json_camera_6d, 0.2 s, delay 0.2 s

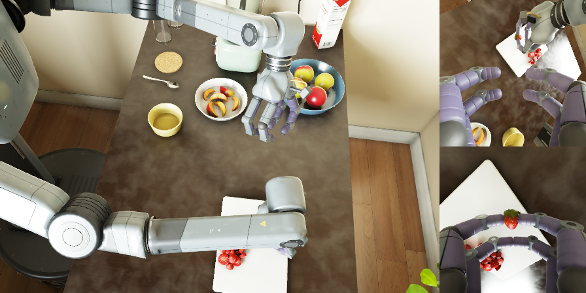R 151 247 1060, 4 52 85, 74 55 -38, 18, tips 22 -21 156, 22 17 156, -22 8 153, -22 -8 153. L 129 -28 1007, -5 89 46, -66 32 -68, 40, tips 22 30 156, 22 -29 156, -22 -29 156, -22 29 156. Camera 1068, 2 -52 -86
{"right": {"position": [0.151, 0.247, 1.060], "rotation": [0.666, -0.650, 0.365, 0.744, 0.551, -0.377], "gripper": 0.018, "thumb": [0.022, -0.021, 0.156], "index": [0.022, 0.017, 0.156], "middle": [-0.022, 0.008, 0.153], "ring": [-0.022, -0.008, 0.153]}, "left": {"position": [0.129, -0.028, 1.007], "rotation": [0.747, 0.338, -0.573, -0.663, 0.319, -0.677], "gripper": 0.040, "thumb": [0.022, 0.030, 0.156], "index": [0.022, -0.029, 0.156], "middle": [-0.022, -0.029, 0.156], "ring": [-0.022, 0.029, 0.156]}}

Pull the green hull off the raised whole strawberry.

{"right": {"position": [0.146, 0.222, 1.040], "rotation": [0.654, -0.748, 0.112, 0.725, 0.577, -0.377], "gripper": 0.004, "thumb": [0.022, -0.018, 0.155], "index": [0.022, 0.011, 0.153], "middle": [-0.022, 0.009, 0.153], "ring": [-0.022, -0.009, 0.153]}, "left": {"position": [0.138, -0.006, 0.997], "rotation": [0.747, 0.338, -0.573, -0.663, 0.320, -0.676], "gripper": 0.040, "thumb": [0.022, 0.030, 0.156], "index": [0.022, -0.030, 0.155], "middle": [-0.022, -0.029, 0.156], "ring": [-0.022, 0.029, 0.156]}}
